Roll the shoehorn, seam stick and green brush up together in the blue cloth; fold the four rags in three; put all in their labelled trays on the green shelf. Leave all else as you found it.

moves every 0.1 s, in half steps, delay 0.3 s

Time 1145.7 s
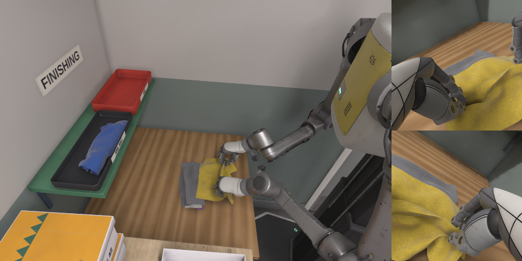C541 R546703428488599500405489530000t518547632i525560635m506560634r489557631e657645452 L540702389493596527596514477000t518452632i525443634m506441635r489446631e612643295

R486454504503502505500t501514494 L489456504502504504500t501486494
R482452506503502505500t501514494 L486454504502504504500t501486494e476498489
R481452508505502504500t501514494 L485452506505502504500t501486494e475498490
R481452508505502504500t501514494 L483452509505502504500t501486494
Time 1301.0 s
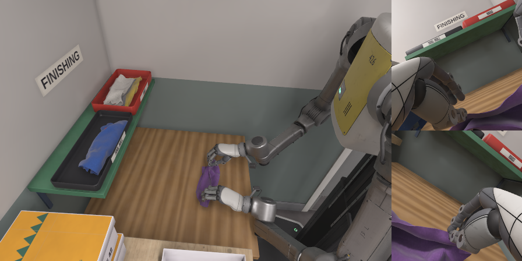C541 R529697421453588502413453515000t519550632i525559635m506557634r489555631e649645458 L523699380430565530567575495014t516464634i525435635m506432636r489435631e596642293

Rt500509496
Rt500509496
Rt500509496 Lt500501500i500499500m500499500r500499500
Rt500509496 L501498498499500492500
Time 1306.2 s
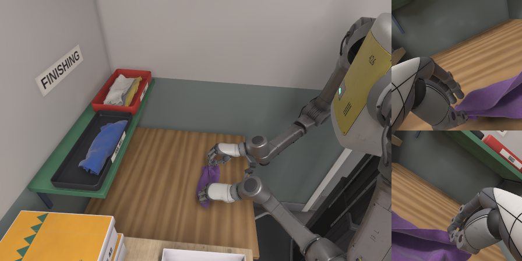C541 R529696421454589502413454515000t519550632i525559635m506557634r489555631e649645458 L525701380480594526597523494021t516468634i525431635m506431635r489430631e604642291

R505454481499502494500t500509496 L513500503515500522500
R506456479499502494500t500509496 L512502501514500521500t500502500i500498500r500498500
R505460481501502496500t500509496 L511502499514498518500
R504466482501500496500t500509496 L508502499513496516500
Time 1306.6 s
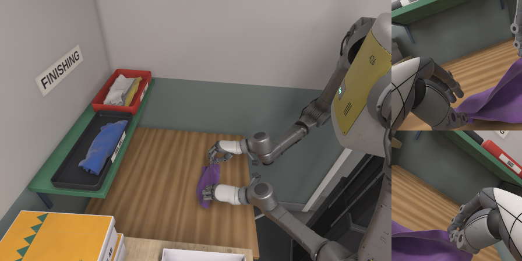C541 R530688417457590503411457516000t519550632i525559635m506557634r489555631e650645456 L528700381465588533593538498025t515470634i525429635m507429635r489428631e610642291

R501468486499500494500t500509496e487502497 L508502499514496514500
R503468487499502494500t500509496e485502496 L508500499513496513500t500501500m500499500r500499500
R503470487501502496500t500509496 L507500501513496513500
R504470485501502496500t500509496 L507502501512498514500i500499500
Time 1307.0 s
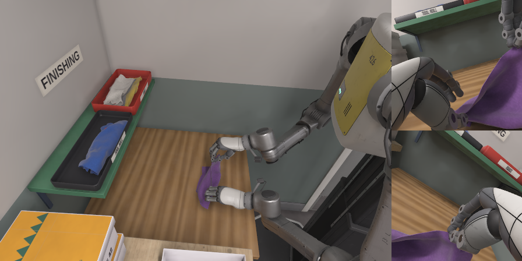C541 R531680414460591503410460517000t519550632i525559635m506557634r489555631e649646454 L529700382454579540587549503029t515472634i525427635m507427635r489426631e610642290

R504470485499502494500t500509496 L506502499512496514500
R503472487t500509496 L506502499513496513500t500501500m500499500
R502482491500500497500t500509496 L506502499513496513500
Rt500509496 L504502501513498513500
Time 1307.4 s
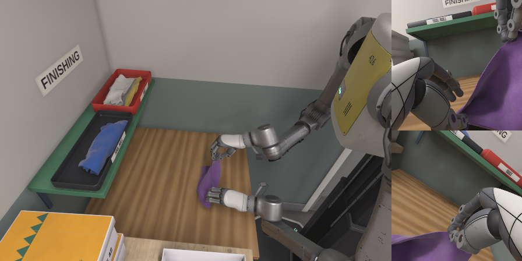C541 R532674411463593503409463518000t519550632i525559635m506557634r489555631e646646452 L530700382444569546581558511030t515472634i525427635m507426635r489425631e607642290

Rt500509496 L504502501508498509500
Rt500509496
Rt500509496
Rt500509496
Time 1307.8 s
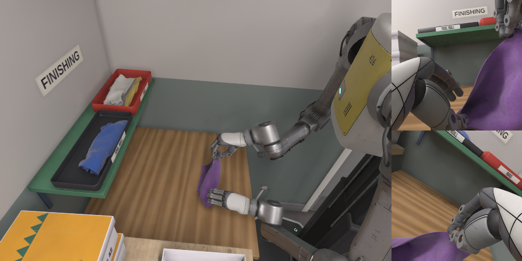C541 R532670409466594503408466519000t519550632i525559635m506557634r489555631e645647450 L531700382438560550575563518031t515473634i525426635m507425635r489425631e604643293

Rt500509496
Rt500509496 L502498501i500499500r500499500
Rt500509496 L499496504
Rt500509496 L497496510t500501500m500499500
Rt500509496 L494496511
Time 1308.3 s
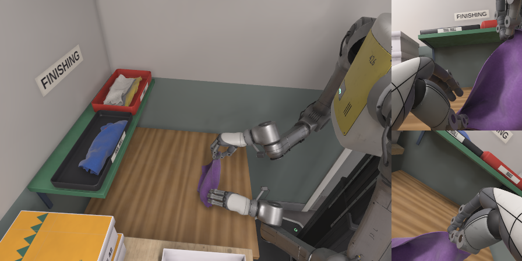C541 R532670409466594503408466519000t519550632i525559635m506557634r489555631e645647450 L531701382436557551574564520032t515473634i525426635m507425635r489425631e604643293

Rt500509496 L494496511r500499500
Rt500509496 L494496508
Rt500509496 L493496505
Rt500510496 L490498503
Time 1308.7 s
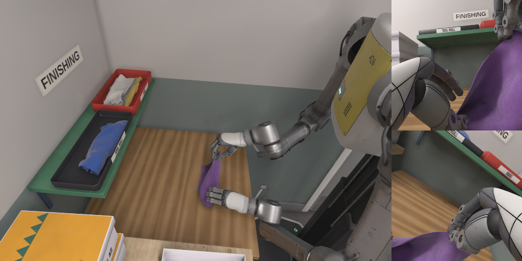C541 R532670409466594503408466519000t519550632i525559635m506557634r489555631e645647450 L530700384436557551574565520033t515474634i525425635m507424635r489424631e603643294

Rt500510496 L489498501
Rt500509496 L486498502
Rt500509496 L486498502
Rt500509496 L483498502
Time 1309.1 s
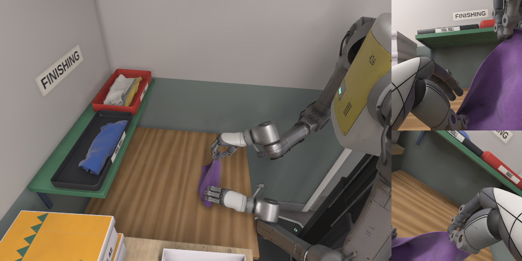C541 R532670409466594503408466519000t519550632i525559635m506557634r489555631e645647450 L527700385436557551574564520033t515474634i525425635m507424635r489423631e602644295

Rt500509496 L483500502
Rt500509496 L484500500
Rt500509496 L489500501
Rt500509496 L492498501
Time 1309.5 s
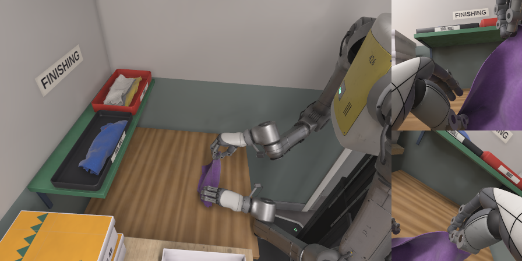C541 R532670409466594503408466519000t519550632i525559635m506557634r489555631e645647450 L524700385436557551574565520033t515474634i525425635m507424635r489423631e600644296

Rt500509496 L494498501
Rt500509496 L497498500
Rt500509496
Rt500509496 Lt500499500i500501500m500501500r500502500
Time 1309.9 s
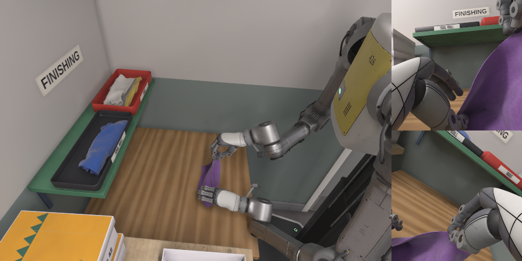C541 R532670409466594503408466519000t519550632i525559635m506557634r489555631e645647450 L521700385436557551574564520033t515474634i525425635m507424635r489423631e598644297

Rt500509496 Lt500498500r500505500
Rt500509496 L503500500t500492499i500503500m500502500r500505500
Rt500509496 Lt499500500i500499500m500500501r500501500
Rt500509496 Lt500495500i500503500m500502500r500502500
Rt500509496 L504498501t500502501i500501500m500501500r500499500
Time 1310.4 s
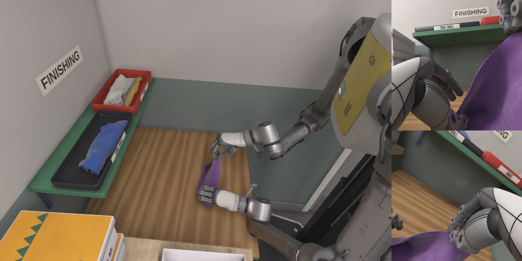C541 R532670409466594503408466519000t519550632i525559635m506557634r489555631e645647450 L521700385436557551574564520031t515473634i525426635m507425635r489427631e598644297

Rt500509496 Lt500499500m500502500r500502500
Rt500509496 L506500499t500493498i500504499m500504499r500504500
Rt500509496 L506502499t500498500i500502500m500503500r500503500
Rt500509496 L506502499i500499500m500501500r500503500
Rt500509496 L506500499t500497500i500501500m500501500r500502500
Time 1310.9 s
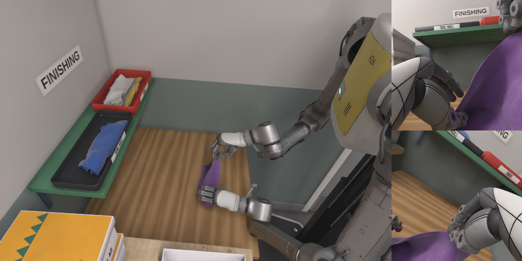C541 R532670409466594503408466519000t519550632i525559635m506557634r489555631e645647450 L521700385436557551574564520026t515470634i525428635m507427635r489428631e598644297

Rt500509496 L506500499t500500501i500501500m500503500r500501500
Rt500509496 L506500499t500497500i500503500m500505500r500502500
Rt500509497 L506500499i500503500m500505500
Rt500509497 L506502499t501496500i500503501m500505500r500503500
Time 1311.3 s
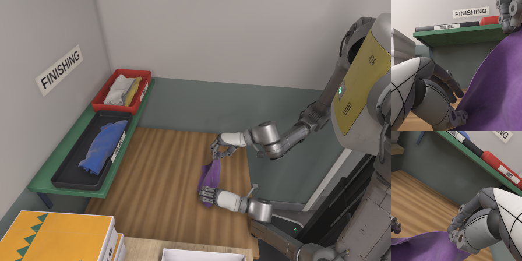C541 R532670409466594503408466519000t519550632i525559635m506557634r489555631e645647450 L522701385436557551574564520021t516467634i525429635m507430635r489433631e598644297

Rt500510496 Li500503500r500503500
Rt500509496 L504500501i500504500r500502500
Rt500509496 Lt500497499i500502499r500504500
Rt500509496 Lt501492498i499504499m500503499r500505500
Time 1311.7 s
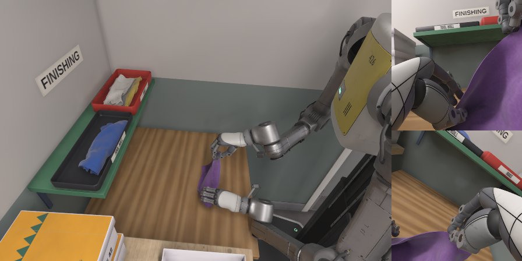C541 R532670409466594503408466519000t519550632i525559635m506557634r489555631e645647450 L523701385436557551574564520013t516464634i525433635m507436635r489435631e598644297

Rt500509496 Lt500500501i500501500m500500501r500499500
Rt500509496 Lt500498500i500501500m500501500r500501500
Rt500509496 Lt500493497i500504499m500503499r500503500
Rt500509496 Lt501490497i499505499r500505500
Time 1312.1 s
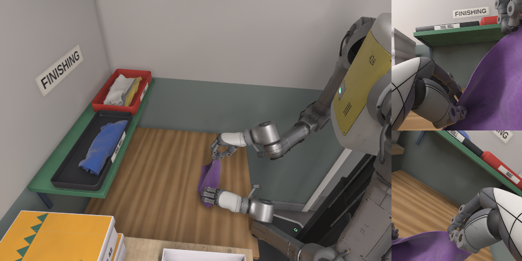C541 R532670409466594503408466519000t519550632i525559635m506557634r489555631e645647450 L523701385436557551574564520007t517460634i525436635m507437635r489438632e599644297

Rt500509496 Lt500496499i500503500
Rt500509496 Lt499500500i500501500
Rt500509496 Lt499501500r500501500
Rt500509496 Lm500500501
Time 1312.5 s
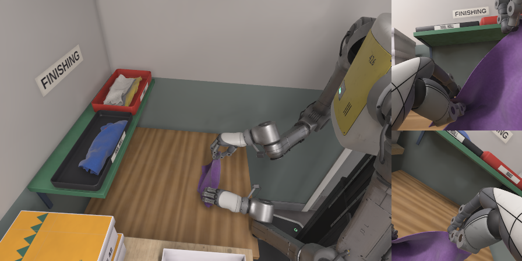C541 R532670409466594503408466519000t519550632i525559635m506557634r489555631e645647450 L523701385436557551574564520000t518454632i524439634m507441634r489442632e599644297

Rt500509496 Lt499502501i500499500
Rt500509496
Rt500509496
Rt500509496
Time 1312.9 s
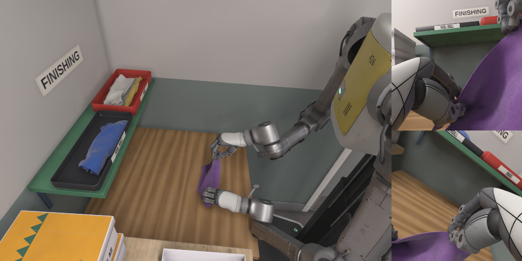C541 R532670409466594503408466519000t519550632i525559635m506557634r489555631e645647450 L523701385436557551574564520000t518456633i525440635m507441634r489444632e599644297

Rt500509496
Rt500509496 Lt500501500
Rt500509496
Rt500509496 L503500500t500498499i500501500
Rt500509496 Lt500493498i499504499m500502499
Rt500509496 L504498501t501487496i499507498m500504498
Rt500509496 L504498501t501486495i499507498
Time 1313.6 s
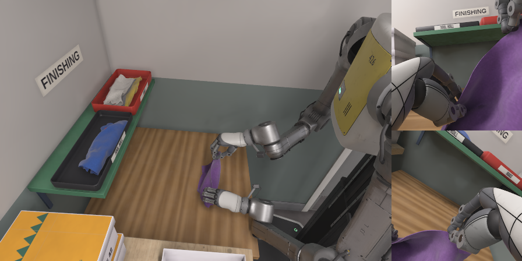C541 R532670409466594503408466519000t519550632i525559635m506557634r489555631e645647450 L523701385436557551574564520002t517458634i525439635m507441635r489444632e599644297

Rt500509496 Lt501487495r500501500
Rt500509496 Lt501487495i499508497m499504498
Rt500509496 Lt501487495
Rt500509496 Lt501487495
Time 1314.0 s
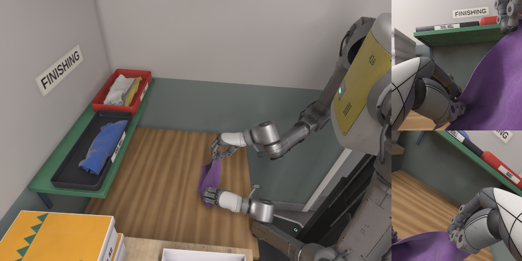C541 R532670409466594503408466519000t519550632i525559635m506557634r489555631e645647450 L524702385436557551574564520000t518454633i524441635m507442635r489444632e599644297

Rt500509496 Lt501487495
Rt500509496 L503498500t501487495
Rt500509496 Lt501487495
Rt500509496 Lt501487495
Rt500509496 Lt501487495
Rt500509496 Lt501487495
Rt500509496 Lt501487495
Rt500509496 Lt501487495
Rt500509496 Lt501487495
Rt500509496 Lt501487495
Rt500509496 Lt501487495
Rt500509496 Lt501487495
Rt500509496 Lt501487495
Rt500509497 Lt501487495
R503498502t500509497 L501494498497502498500t501487495
R502498507t500510496 L501486496492502497500t501487495
R501498508t500509496 L502478494491502495500t501487495
R501496508t500509496 L502476494491502495500t501487495
R503496510t500509496 L499474494492504494500t501487495e519494482
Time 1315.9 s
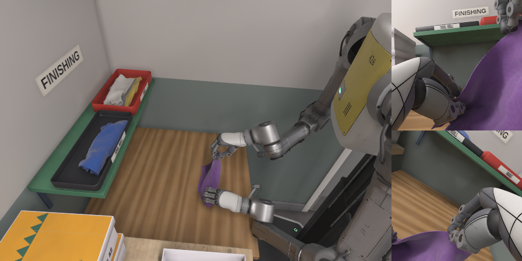C541 R532670409466594503408466519000t519550632i525559635m506557634r489555631e645647450 L524702385436557551574564520000t518454633i525441635m506442635r489445631e599644296

R501496511t500509496 L501472496492504494500t501487495e521494483
R500496510t500509496 L502472497491502495500t501488495
R499496512t500509496 L501470498491502495500t501488495
R499496512t500509496 L500468497491504495500t501488495
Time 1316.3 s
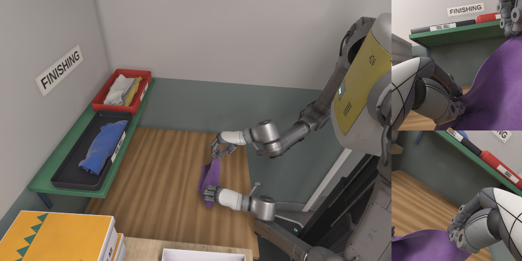C541 R532670411466594503408466519000t519550632i525559635m506557634r489555631e645646451 L524697383440564548577562514000t518454633i525440635m506442635r489445631e602643292

R499494512t500509496 L498466499489506494500t501487495
R497492513501502498500t500509496 L500466500489506491500t501487495
R496492515t500509496 L500462500489504491500t501488495
R494490513501502498500t500509496 L500460500489504491500t501488495
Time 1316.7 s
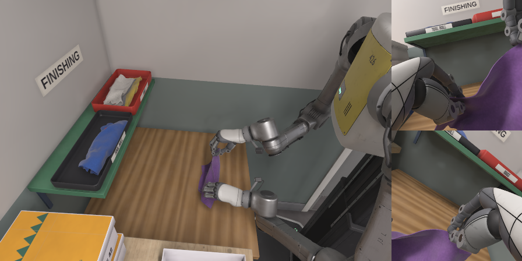C541 R531669413466594503408466519000t519550632i525559635m506557634r489555631e645646453 L524692383443569545580560509000t518454633i525440635m506443635r489445631e606641289

R493490515t500509496 L497458500487504490500t501488495
R492490514501500498500t500509496e483498515 L494456501486504492500t501488495
R490490515501502498500t500509496 L497458500488504493500t501488495
R490488515501502498500t500509496 L497458500488504493500t501488495
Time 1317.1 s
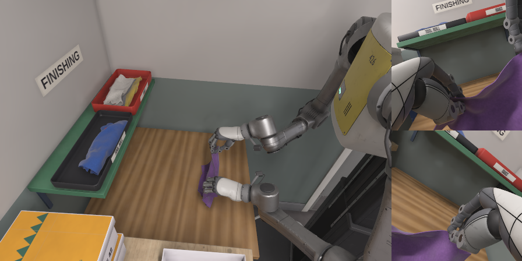C541 R530668416467594504408467519000t519550632i525559635m506557634r489555631e643646454 L523684382451577541584554500000t518454633i525440635m506443634r489445631e612641289

R490486515t500509496 L496456502487504490500t501488495
R490486515501502498500t500509496 L494454501487504490500t501488495
R489484514502502497500t500509497 L496456502487504490500t501488495
R487480513t500509497 L495456503491504493500t501488495e452498496
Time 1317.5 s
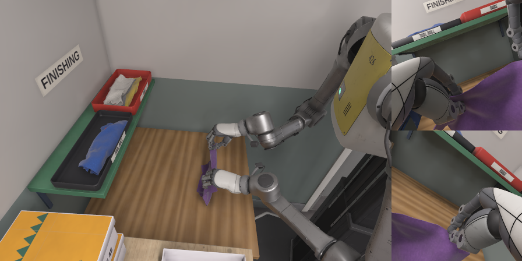C541 R528666419468595505408468520000t519550632i525559635m506557634r489555631e640645456 L522676382457583535587548493000t518454633i525440635m506443634r489445631e612641289

R483476515500502497500t500509496 L489454504495504493500t501488495e450498496
R479468517501502496500t500509496 L484450508496504492500t501488495e449498503
R474460517501504496500t500509496 L477446510497502490500t501488495e446500511
R471454518t500509496 L472442513499502492500t501488495
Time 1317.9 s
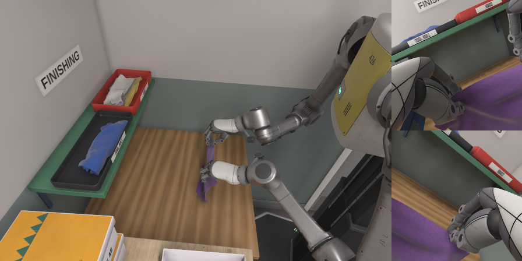C541 R525663422469595506407469520000t519551632i525559635m506557634r489555631e637645458 L521667383464589530590541486000t518453633i525440635m506443634r489445631e605641288

R471450518501504498500t500509496 L469444514499504492500t501488495
R472448519502502497500t500509496 L468444515498504493500t501488495
R471448518501502496500t500509496e443486508 L469446514498502493500t501488495
R472452516501504496500t500509496e445486508 L472450513501502493500t501488495
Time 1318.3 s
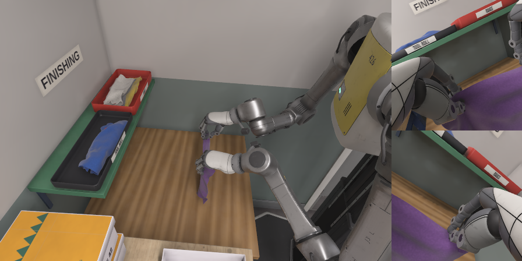C541 R520657425472596506407471522000t519551632i525559635m506557634r489555631e629644458 L517658384470591529592536484000t518453633i525440635m506443634r489445631e593641290

R476458514t500509497 L474458513501502493500t501488495
R484468510502504497500t500509497 L480468510498502493500t501488495
R492476507t500509496e467486512 L485476506498502493500t501488495
R496486505501502498500t500509496m500497499r500499500e476488517 L493486502499502494500t501488495
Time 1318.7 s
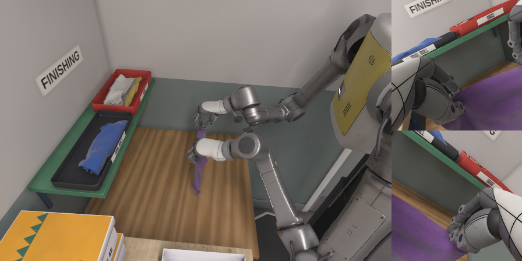C541 R514647428474596507407473524000t519551632i525559635m506557634r489555631e618641459 L511648388476593529593530481000t518453633i525440635m506443634r489445631e581640294

Rt500509496i498491497e487492510 Lt501488495
Rt500509496 L501496498t501488495
Rt500509496 Lt501488495
Rt500510496 Lt501488495
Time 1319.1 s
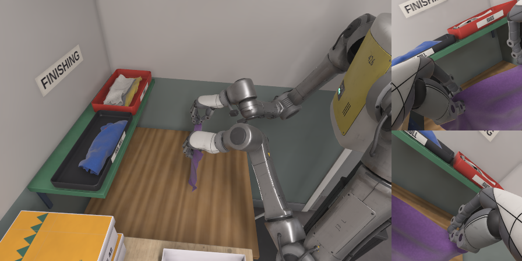C541 R510641430477597509407475525000t519551632i525559635m506557634r489554631e612639461 L507642390482594529595524478000t518453633i525440635m506443634r489445631e573639297

Rt500510496 Lt501488495
Rt500510496 Lt501488495
Rt500510496 Lt501488495
Rt500510496 Lt501488495
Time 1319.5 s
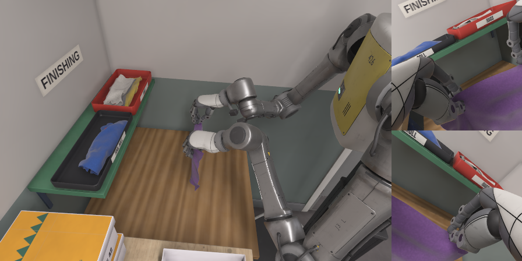C541 R510640430477597509407475526000t519550632i525559635m506557635r489554631e611639461 L507641390483594529595524478000t518453633i525440635m506443634r489445631e573639297

Rt500510496 Lt501488495
Rt500510496m500496498 Lt501488495
Rt500510496 Lt501488495
Rt500510496 Lt501488495
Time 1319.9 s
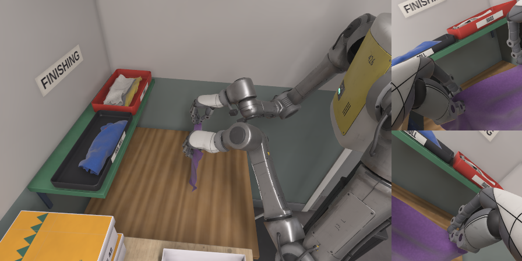C541 R510640430477597509407475526000t519551632i525559635m506557635r489554631e611639461 L507642390483594529595524478000t518453633i525440635m506443634r489445631e573639297

Rt500510496 Lt501488495
Rt500510496 Lt501488495
Rt500510496 Lt501488495
Rt500510495 Lt501488495
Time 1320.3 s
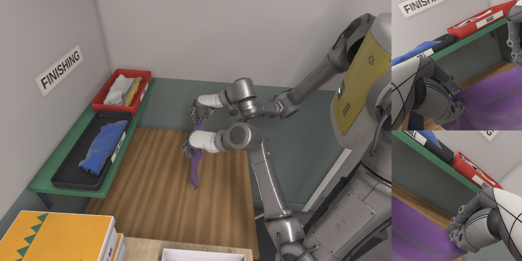C541 R510640430477597509407475526000t519551632i525559635m506557635r489554631e611639461 L507642390483594529595524478000t518453633i525440635m506443634r489445631e573639297

Rt500510495 Lt501488495
Rt500510496 Lt501488495
Rt500510496i498491496 Lt501488495
Rt500510496 Lt501488495
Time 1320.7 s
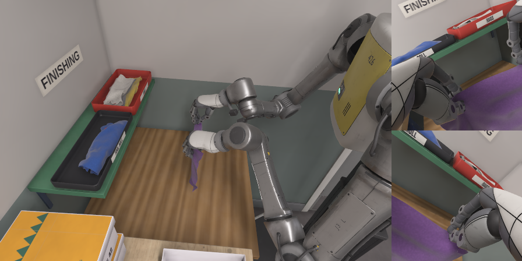C541 R510640430477597509407475526000t519551632i525559635m506557635r489554631e611639461 L507642390483594529595524478000t518453633i525440635m506443634r489445631e573639297

Rt500510496 Lt501488495
Rt500510496 Lt501488495
Rt500510496 Lt501488495
Rt500510496 Lt501488495
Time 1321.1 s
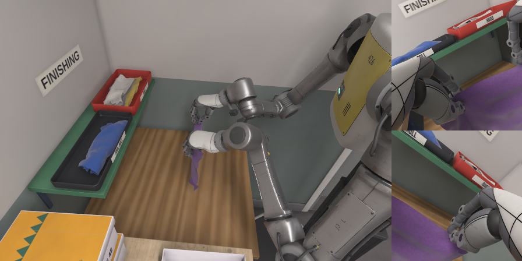C541 R510640430477597509407475526000t519550632i525559635m506557635r489554631e611639461 L507642390483594529595524478000t518453633i525440635m506443634r489445631e573639297

Rt500510496 Lt501488495
Rt500510496 Lt501488495
Rt500510496 Lt501488495
Rt500510496 Lt501488495
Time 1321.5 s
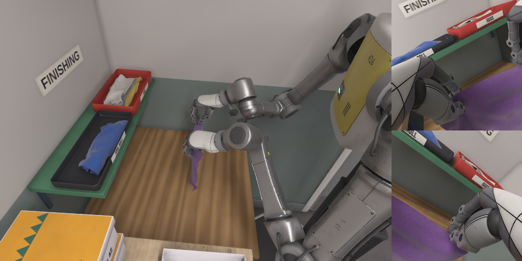C541 R510640430477597509407475526000t519551632i525559635m506557635r489554631e611639461 L507642390483594529595524478000t518453633i525440635m506443634r489445631e573639297

Rt500510496 Lt501488495
Rt500510496 Lt501488495
R500492503t500510496 L500492500502500501500t501488495
R494464508503504502500t500510496 L492470507502504504500t501488495
R487436513503510505500t500510496e458482502 L483446512502508507500t501488495e452484506
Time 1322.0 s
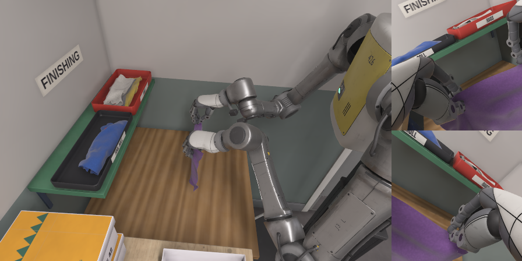C541 R510640430477597509407475526000t519551632i525559635m506557635r489554631e611639461 L507642390483594529595524478000t518453633i525440635m506443634r489445631e573639297

R481422518504512508500t500510496e440468524 L478432515504508508500t501488495e441478510
R480420520504510508500t500510496e436462529 L474428517504508508500t501488495e442478513
R477422520505510507500t500510496e440464514 L474428517504510508500t501488495
R477420520505510507500t500510496e442466500 L474426517503510510500t501488495
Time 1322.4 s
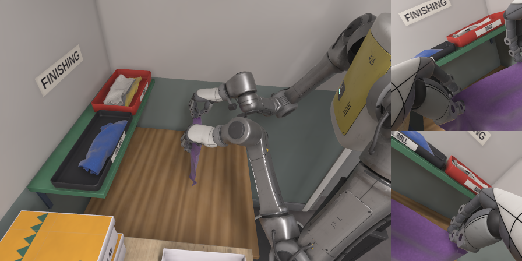C541 R509634432475596510408473528000t519551632i525559635m506557635r489554631e607637461 L505636391481594530593527475000t518453633i525440635m506443634r489445631e569637298

R475420519505510507500t500510496e441466497 L472426516503510510500t501488495
R474420517504510508500t500510496e441464497 L469426516505510509500t501488495
R470420519504512508500t500510496e443460498 L468426518505510509500t501488495
R470420519505510509500t500510496e443456498 L466424517504508508500t501488495
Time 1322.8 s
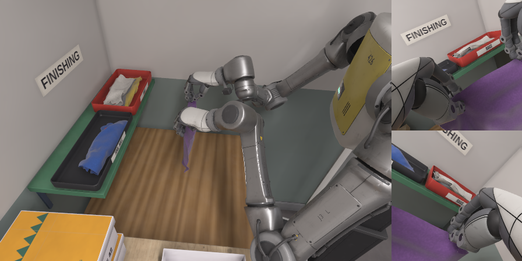C541 R503617436471595515412468534000t519551632i525559635m506557635r489554631e595630464 L499621396478592533590532470000t518453633i525440635m506443634r489445631e557632301

R468418521504508508500t500510496e443454501 L464420517504506508500t501488495
R467414520504506508500t500510496e443450501 L464416517504506508500t501488495
R463408521504506508500t500510496e442442503 L460408519504506508500t501488496
R461406520504506508500t500510496e442436503 L458404518504504508500t501488496
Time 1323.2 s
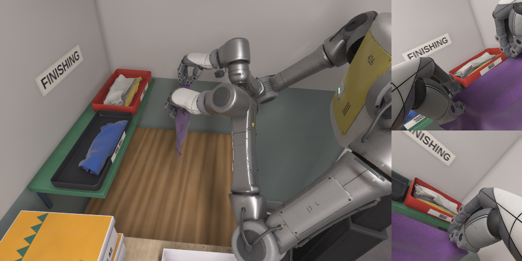C541 R496601440467592520416462540000t519551632i525559635m506557635r489554631e583622463 L492606399475589537585538464000t518453633i525440635m506443634r489445631e545625304

R458406521504506508500t500510496e445434502 L454402517505504509500t501488495
R455410521504506508500t500510496e449434503 L451406517505504509500t501488495r500501500
R453416521503506510500t500510496 L451412517503504510500t501488495m500504498
R451426523504506511500t500510496 L450422519503504510500t501488495
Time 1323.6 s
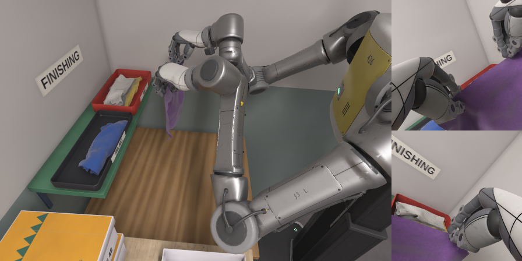C541 R486580444463590524421456543000t519550632i525559635m506557635r489554631e571610463 L483586404472587541581544461000t518453633i525439635m506442635r489445631e532615309

R452440526504506511500t500510496 L448436520505506509500t501488496
R451454527504504508500t500510496 L447452522507504508500t501488496
R449468529t500510496 L446466523503500505500t501489495
R447478532t500510496 L443474527t501489495i498510497
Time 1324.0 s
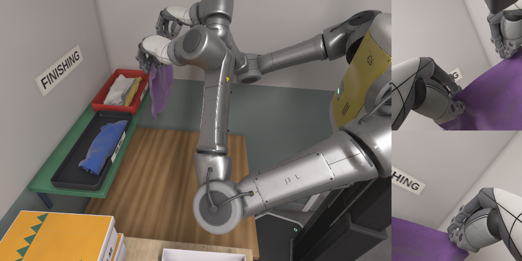C541 R477565448460588527425452545000t519550632i525559635m506557635r489554631e561597463 L473571408469585543577549459000t518453633i525439635m506442634r489446631e521603314

R443484537500498503500t500510496 L441480530t501489495m500505498
R440484537499496502500t500510496e489462514 L438482533500496500500t501488495
R441486540500496500500t500510496 L437484534t501488495i498510496
R441488540t500510496 L437486534502496501500t501488495
